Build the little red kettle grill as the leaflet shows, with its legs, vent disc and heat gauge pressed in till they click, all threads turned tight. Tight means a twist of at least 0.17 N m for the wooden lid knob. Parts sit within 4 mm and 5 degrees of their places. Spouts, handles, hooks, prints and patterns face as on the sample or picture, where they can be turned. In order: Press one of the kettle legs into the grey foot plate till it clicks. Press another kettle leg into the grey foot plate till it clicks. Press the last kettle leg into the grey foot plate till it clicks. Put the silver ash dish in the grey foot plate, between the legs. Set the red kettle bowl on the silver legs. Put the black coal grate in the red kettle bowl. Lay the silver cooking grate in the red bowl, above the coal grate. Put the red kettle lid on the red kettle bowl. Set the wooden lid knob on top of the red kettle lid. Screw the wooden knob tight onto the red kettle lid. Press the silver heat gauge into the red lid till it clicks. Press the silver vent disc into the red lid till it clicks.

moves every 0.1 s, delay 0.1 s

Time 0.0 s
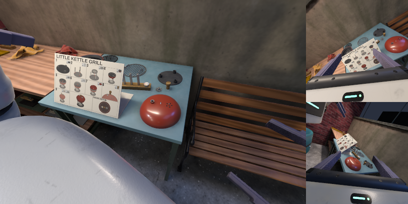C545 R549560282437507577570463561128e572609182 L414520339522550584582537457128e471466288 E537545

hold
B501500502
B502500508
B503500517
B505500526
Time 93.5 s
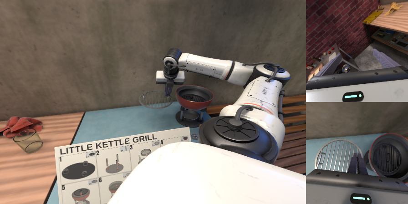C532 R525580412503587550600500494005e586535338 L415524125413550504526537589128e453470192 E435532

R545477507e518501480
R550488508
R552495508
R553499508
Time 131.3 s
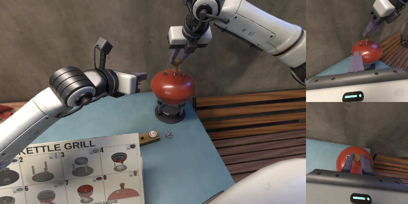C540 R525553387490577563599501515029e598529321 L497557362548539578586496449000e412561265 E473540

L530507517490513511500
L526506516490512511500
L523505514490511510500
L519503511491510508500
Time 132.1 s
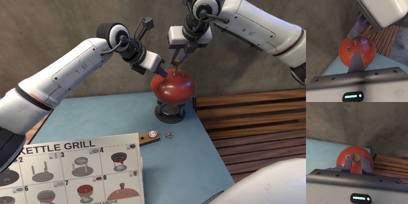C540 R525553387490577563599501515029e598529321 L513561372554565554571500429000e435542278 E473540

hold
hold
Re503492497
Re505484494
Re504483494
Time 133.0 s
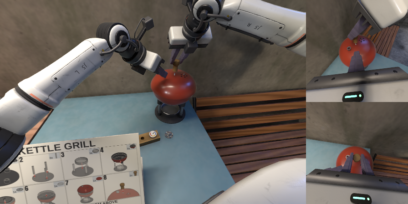C540 R525553387490577563599501515029e600518317 L513561372554565554571500430000e435542277 E473540

Re501482493
Re501482492
Re499481492
Re498481492
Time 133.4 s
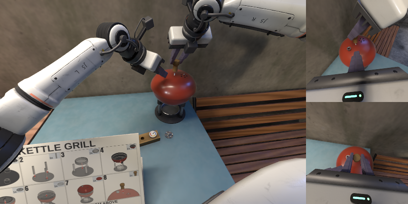C540 R525553387490577563599501515029e600510314 L513561372554565554571500430000e435542278 E473540

Re498480491
Re497479490
hold
hold
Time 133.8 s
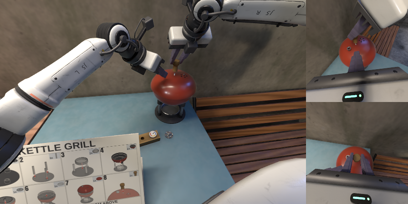C540 R525553387490577563599501515029e599503310 L513561372554565554571500430000e435542278 E473540

hold
hold
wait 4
R500506501 L500507500
R501513501501500499500e502510505 L500513500
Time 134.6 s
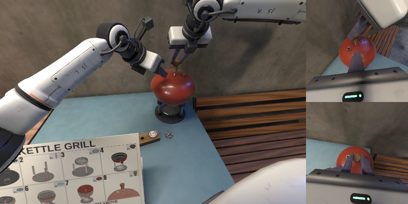C540 R525553387490577563599501515029e599503310 L513561372554564554571500430000e435542277 E473540

R501515501e502513506 L499516500
R500512500e502510504 L499517500
R500507500 L500516499
L500514499
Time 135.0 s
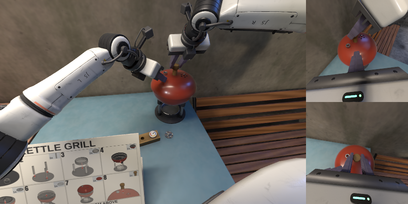C540 R525558387491576564599500515029e600507312 L513568372554564554571500430000e434547277 E473540

L500512500
hold
hold
R500504500499500500511
hold
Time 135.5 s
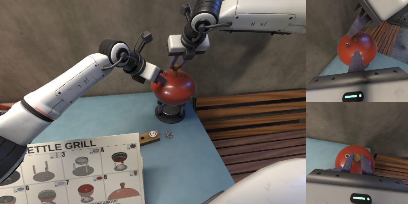C540 R525558388491576564599500515029e600507313 L513569372555563556571500430000e433548277 E473540

hold
L501512500
R501501502497500500500
R501501502493500500500e495503505
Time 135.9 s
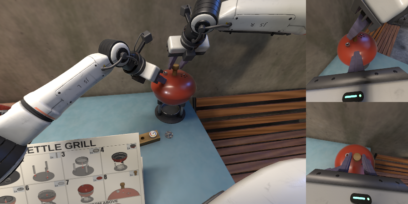C540 R525559387491577563599500515040e600507313 L513568372555563556571500430000e433547277 E473540

R500502501488500499500
R501504500484500497500
R500503500482500497500
R500503499481500497500
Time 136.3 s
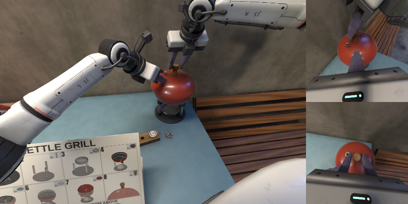C540 R526559387493588547599500515040e593506317 L513568372555563556571500430000e433547277 E473540

R500502499482500497500
R500502499482500498500
R501502499482500498500
R501502500483500497500
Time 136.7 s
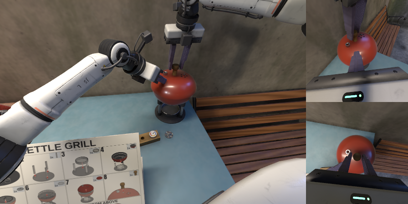C540 R526560386496598520599501515040e580505322 L513568372555563556571500430000e433547277 E473540

R500501500486500498500
R500500500490500499500
R501500501494489499500
R501501501498470499500
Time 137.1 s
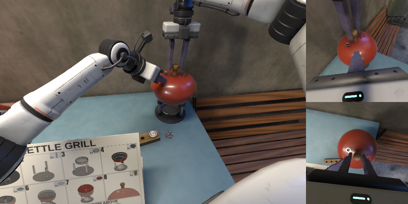C540 R526560385499600502599501515040e571506325 L513568372555563556571500430000e433547277 E473540

R501502501500456499500e499500500
R501501502500452500500
R500500502500451500500
R501502502500451500500
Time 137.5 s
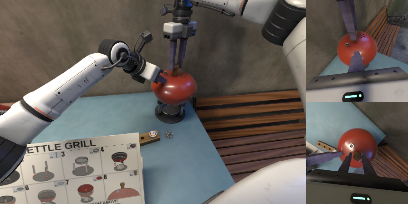C540 R526560385500600500568501574040e569507326 L513568372555563556571500430000e433547277 E473540

R501502502500452500500
R501501501500452500500
R500501501500451500500e502500499
R500501501500451500500
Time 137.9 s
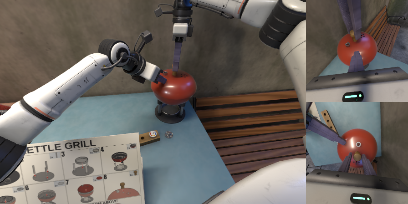C540 R526560385500600500500500600040e570508327 L513568372555563556571500430000e433547277 E473540

R500501501500452500500
R501502502500452500500
R501501502500452500500
R500501501499452500500
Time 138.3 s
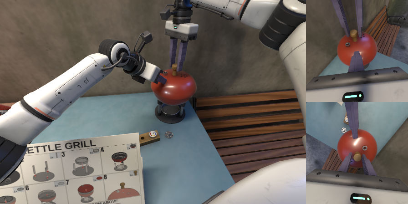C540 R526560385500600500432500573040e571510327 L513568372555563556571500430000e433547277 E473540

R500501501500451500500
R500501501500451500500
R501501502500452500500e499500500
R500502502500452500500
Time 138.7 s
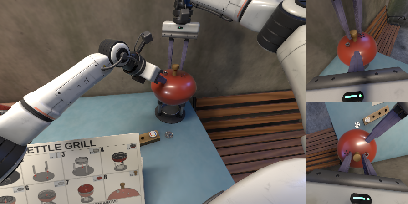C540 R526560385500600500400500508040e571511328 L513568372555563556571500430000e433548277 E473540

R500501501500462500500
R501501501500482500500
hold
hold
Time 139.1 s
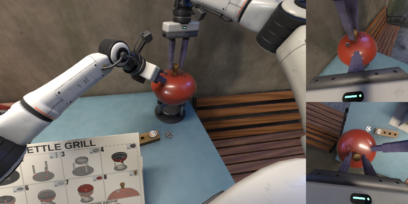C540 R526560385499600500406500465040e571511328 L513568372555563556571500430000e433547277 E473540

hold
hold
R500502502
R500502503
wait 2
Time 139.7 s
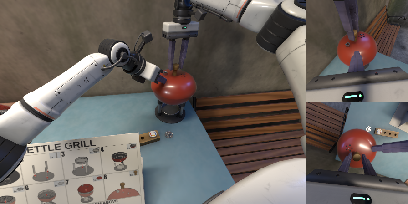C540 R526560385499600500406499465040e570511328 L513568372555563556571500430000e433547277 E473540

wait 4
R501501502
R501501503500500500460
hold
hold
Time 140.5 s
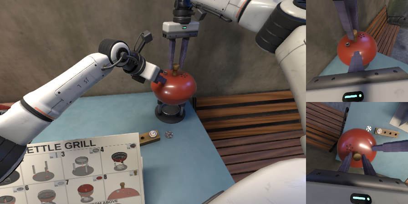C540 R526560386499600500406500465040e570511328 L513568372555563556571500430000e433547277 E473540

R500502501
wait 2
R501502501499500500500
hold
R500503501
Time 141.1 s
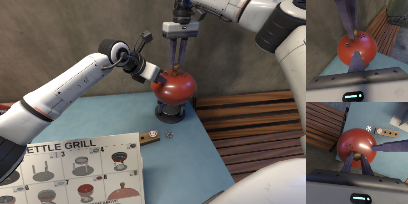C540 R526560386500600500406500465029e570511328 L513568372555563556571500430000e433547277 E473540

hold
hold
R501504501499522500500
R501504501499545500500
R500503501499553500500
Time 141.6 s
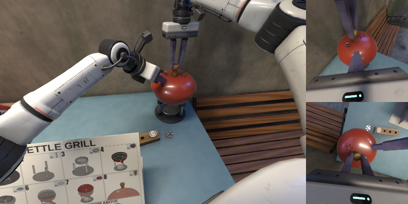C540 R526560386500600500402500478029e570511328 L513568372555563556571500430000e433547277 E473540

R500503501499554500500e499495499
R500503501499554500500
R500503501499554500500
R500503501499553500500
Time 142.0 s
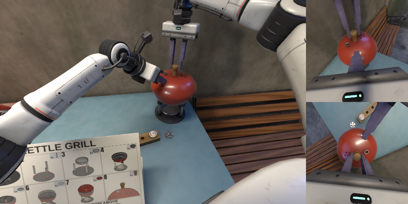C540 R526560386500600500423500564029e570510327 L513569372555563556571500430000e433548277 E473540

R500503502499553501500
R500503502499554501500
R500503502500554500500e499495498
R500503502500554500500
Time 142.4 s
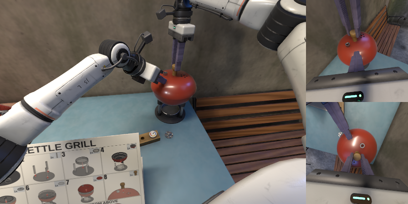C540 R526560386500600500494500600029e570508327 L513569372555563556571500430000e433548277 E473540

R500503502500554501500
R500503502500553500500
R500503502500553500500
R500503502500554501500
